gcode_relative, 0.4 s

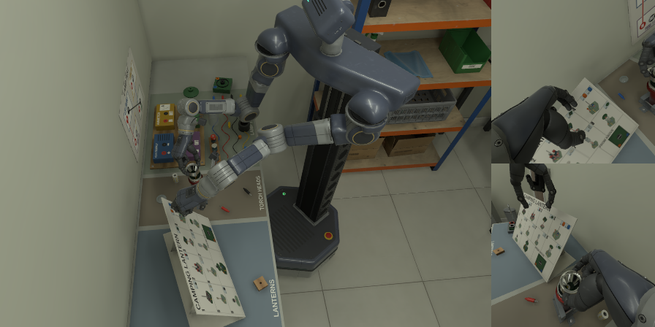R 490 -197 206, -6 49 -87, 99 15 2, 28, tips 14 17 124, 14 75 125, 6 45 63, -10 43 56, -22 42 51. L 615 -6 298, 0 0 -100, -79 61 0, 50, tips 15 -14 124, 24 -79 125, 6 -80 126, -10 -40 66, -21 -39 59. Base. Camera 871 578 1379, -38 -45 -81, -77 64 0

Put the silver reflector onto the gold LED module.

T1 G91 G1 X-1.6 Y4.1 Z-14.0 A0.0 B0.0 C0.0 S12.3
T2 G91 G1 X0.0 Y0.0 Z0.0 A0.0 B0.0 C0.0 S50.3
